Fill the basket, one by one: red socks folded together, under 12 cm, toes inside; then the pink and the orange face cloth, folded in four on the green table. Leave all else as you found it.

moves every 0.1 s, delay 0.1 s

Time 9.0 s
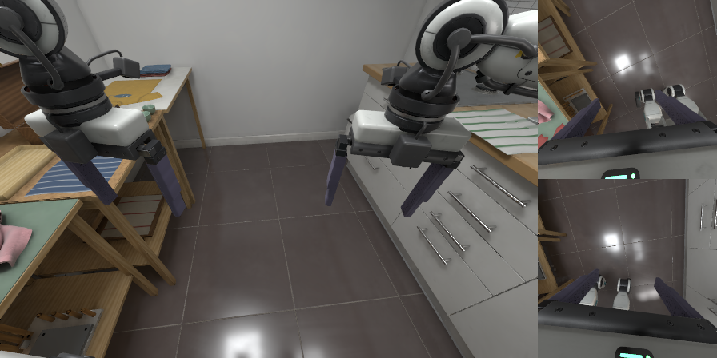C543 R547573310500600500598500482128e611515265 L445569307500600500598500482128e387489265 E511543

R499500500 B533502580
B533502582
B533503583
B534503583
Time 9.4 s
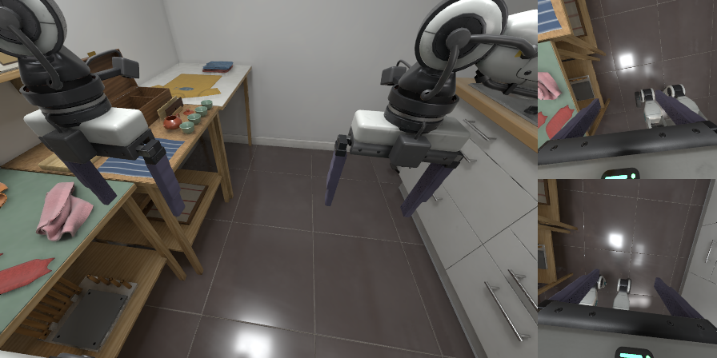C543 R547573310500600500598500482128e611515264 L445569307500600500598500482128e386490265 E511543

B535503584
B535503585
B535503585
B535502585
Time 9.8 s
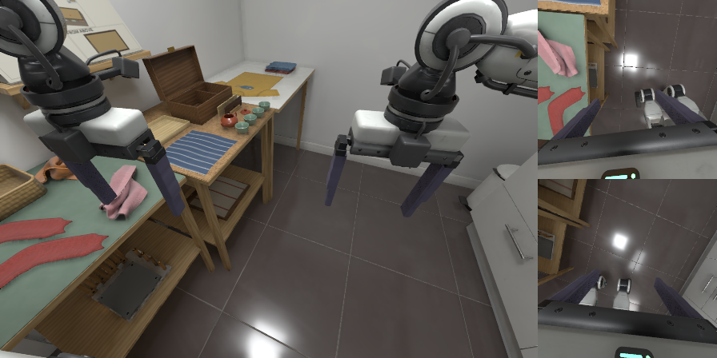C543 R547573310500600500598500482128e611515264 L445569307500600500598500482128e386490265 E511543

B535502585
B534503584
B534503584
B534503584
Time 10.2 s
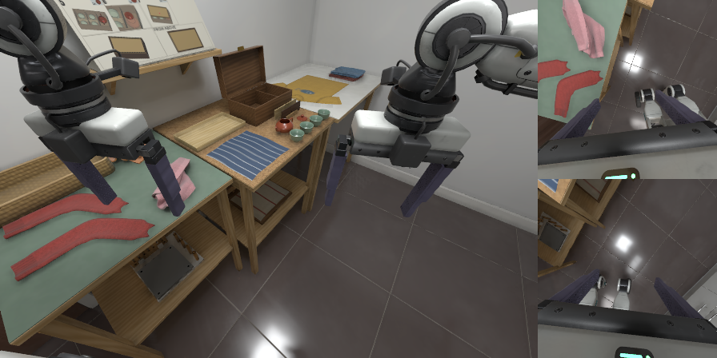C543 R547573310500600500598500482128e611515264 L445569307500600500598500482128e386490265 E511543

B534502583
B534502581
B533502580
B532503578
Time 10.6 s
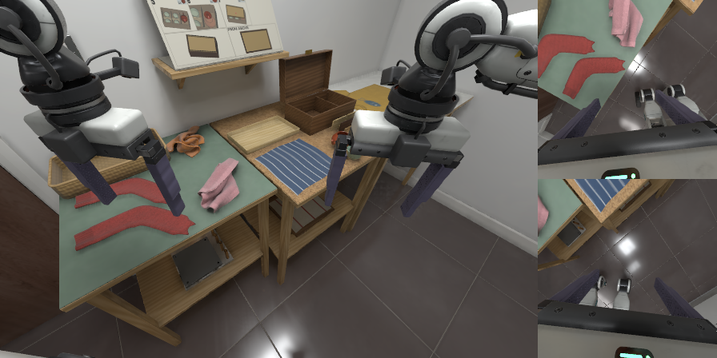C543 R547573310500600500598500482128e611515264 L445569307500600500598500482128e386490264 E511543

B531503577
B531502575
B530502572
B529502570
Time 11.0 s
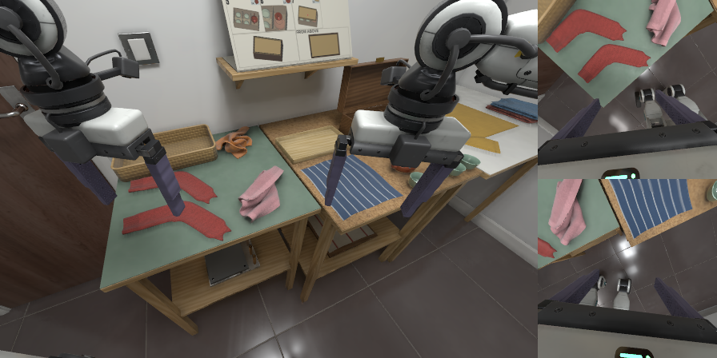C543 R547573310500600500598500482128e611515265 L445569307500600500598500482128e386490264 E511543

B528502568
B527501565
B525501562
B524501559
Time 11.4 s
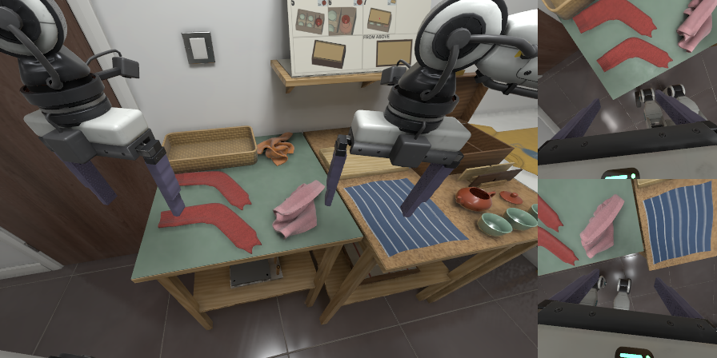C543 R547573310500600500598500482128e610515266 L445569307500600500598500482128e386490264 E511543

B523501556
L500500500 B522501553
R501500500 L501500500 B520501549
B519501546
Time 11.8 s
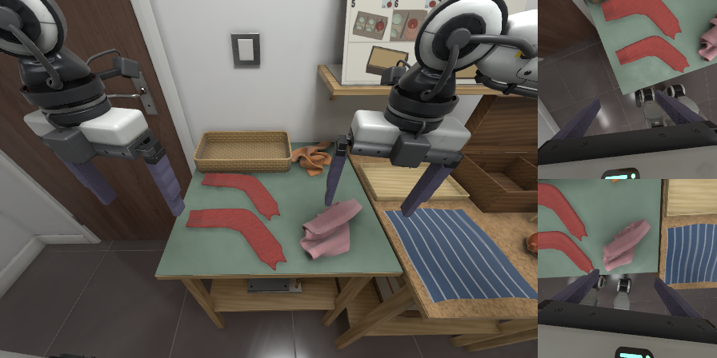C543 R547573310500600500598500482128e610515266 L445569307500600500598500482128e386490264 E511543

B517501542
B516501538
B514500534
B513500531
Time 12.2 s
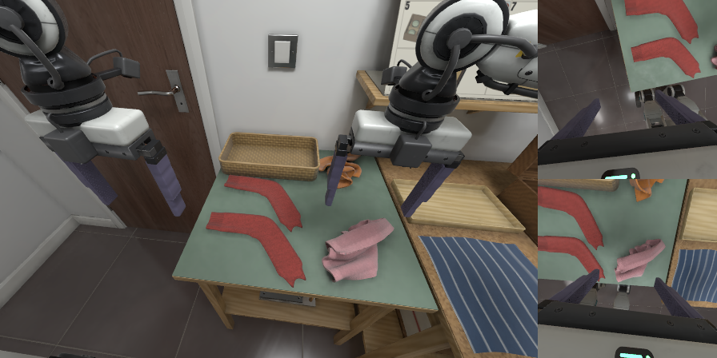C543 R547573310500600500598500482128e610515267 L445569307500600500598500482128e386489264 E511543

B511500527
R500500499 B509500522
B507500518
R501500499 L501499500 B506500514
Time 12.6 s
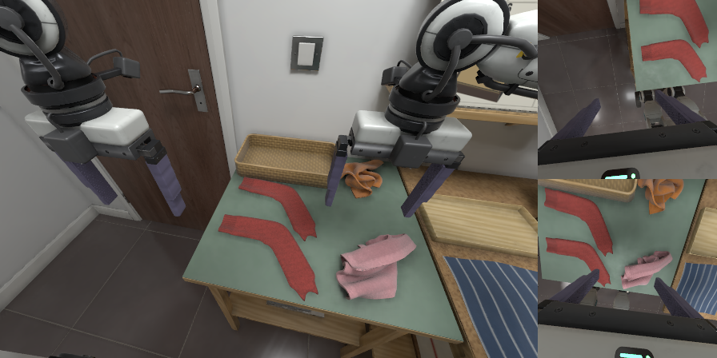C543 R547573310500600500598500482128e610515268 L445569307500600500598500482128e386489263 E511543

R501500500 B504500510
B502500505
L500500500
hold
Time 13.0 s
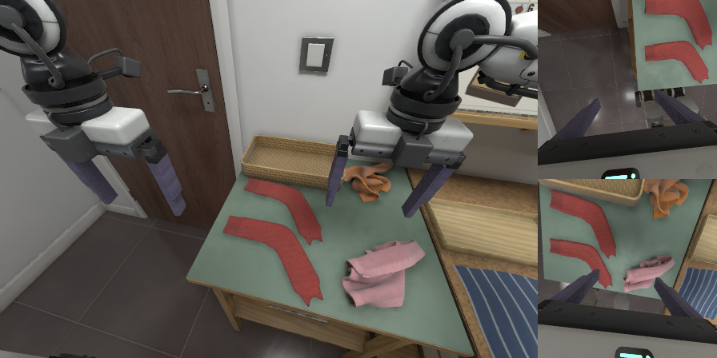C543 R547573310500600500598500482128e610515269 L445569307500600500598500482128e386489263 E511543

hold
hold
E495502
E476510
E452520
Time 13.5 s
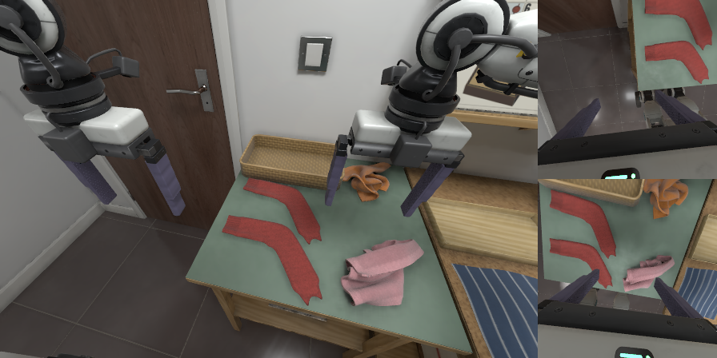C543 R547573310500600500598500483128e610515270 L445569307500600500598500483128e386489263 E510544

E438526
E446523
hold
hold
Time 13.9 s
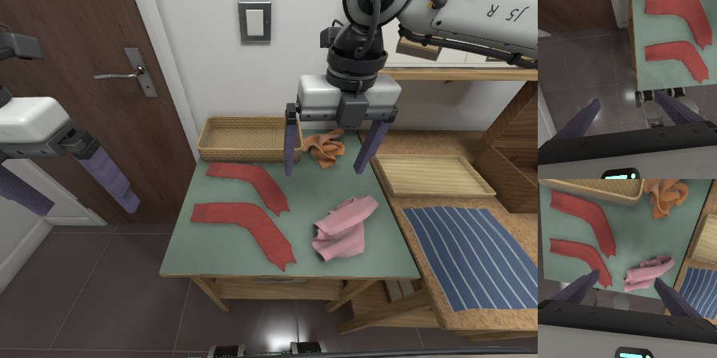C549 R526571320500600500600500507128e597513296 L428567293500600500600500507128e381487235 E497549

hold
hold
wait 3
B500500497
B500500491
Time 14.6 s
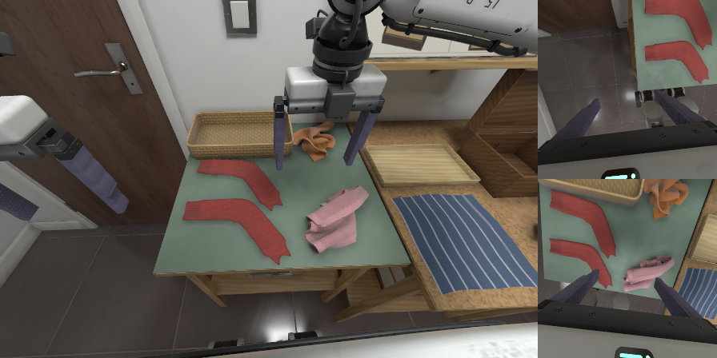C550 R524570321500600500600500510128e595513299 L426567291500600500600500510128e381487232 E495550

B500500488
B500500492
hold
hold
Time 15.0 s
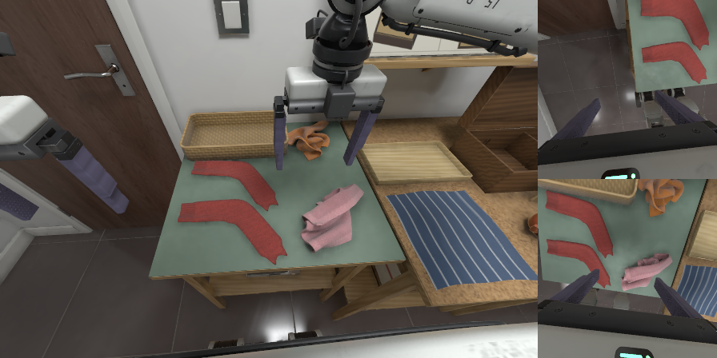C550 R524570321500600500600500510128e595513299 L426567291500600500600500510128e381487232 E495550

R494510501501509500487 L500500500500500500486
R487521503501519501467 L500500500500500500465
R482529504502526502500
R479534505502531502460 L500500500500500500460
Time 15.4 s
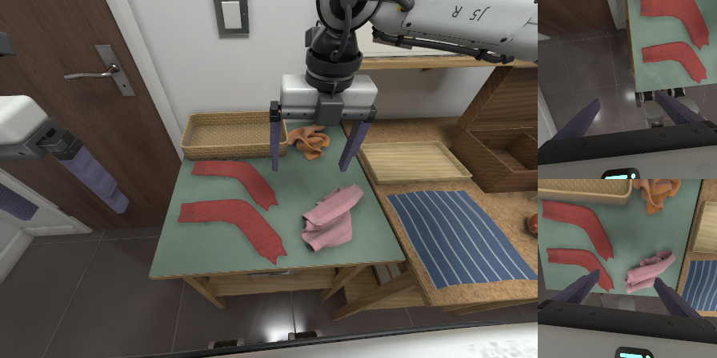C550 R522573321500600501600500500126e593514300 L426567291500600500600500510128e381487232 E495550

R478536505502533503479 L500500500500500500474
R478536505502533504478 L500500500500500500471
R478536504502533504500
R479535504502532504487e483512507 L501500500500500500486
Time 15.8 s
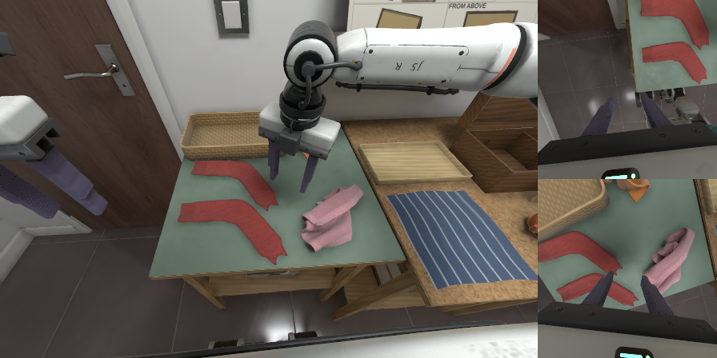C550 R513589323497600504589504454064e587520304 L426567291500600500600500510061e381487232 E495550

R481530504502528504500
R485523504501522503500 L500500500
R492513502500513502500
hold
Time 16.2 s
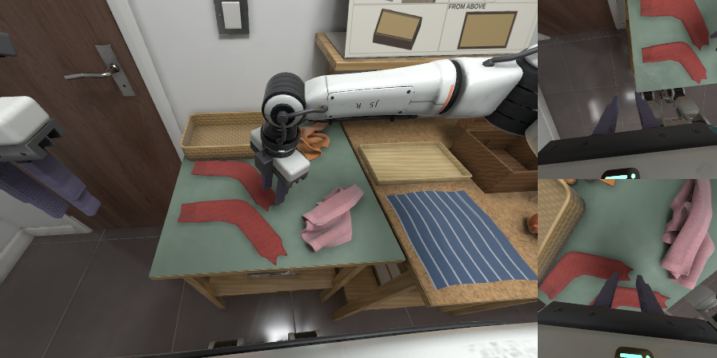C550 R504603325495600508560509420041e579526307 L426567291500600500600500510037e381487232 E495550

hold
hold
hold
L499500501
L496499502501499499500
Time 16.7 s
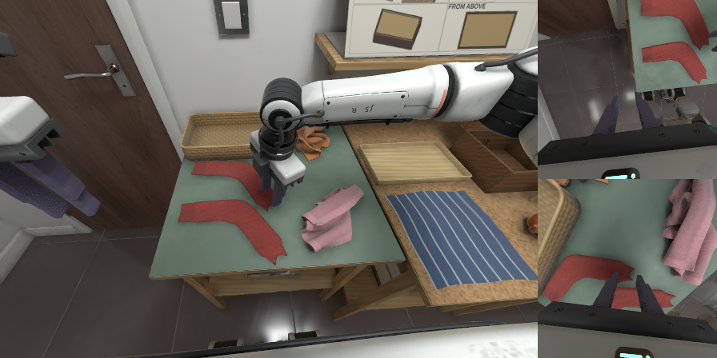C550 R502605326494599508553510416041e579526307 L426567291500600500600500510037e381487232 E495550

L491497504502497499500
L487496505503495498500
L483495506503493498500e493508486
L480495507504492497500e493509483
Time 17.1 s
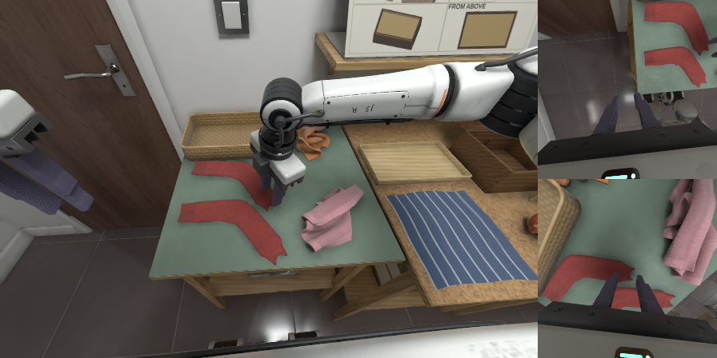C550 R502605326494599508554510416041e579526307 L422566292502600503599498514037e378489229 E495550

L477495507505492496500e490514482
L474496507505491495500e488518481
L472499507505490495500e488522482
L472501507505490494500e487528482
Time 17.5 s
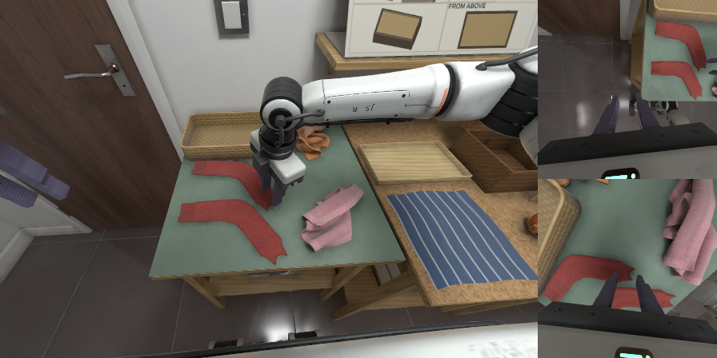C550 R502605326494599508554510416041e579526307 L412563295508599510596490526037e374496221 E495550

L473504507504490493500e487531484
L475508507504491492500e489533488
L479512508503493491500
L485516510502494491500
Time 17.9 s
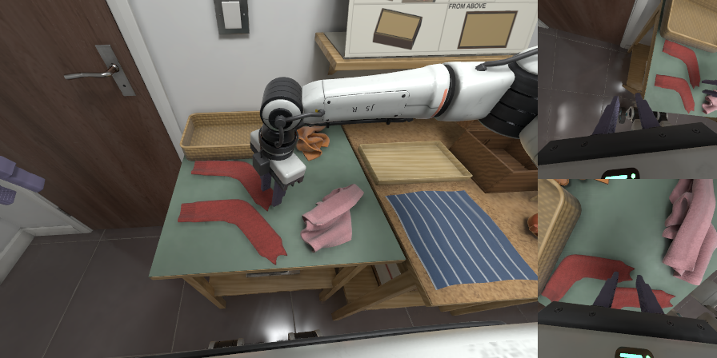C550 R502605326494599508554510416041e579526307 L400565299517597519589476539037e368510214 E495550

L491520512502495491500e492543503
L497522515502497491500e493548511
L506523519501500492500e497545520
L513524521500503493500e500539526
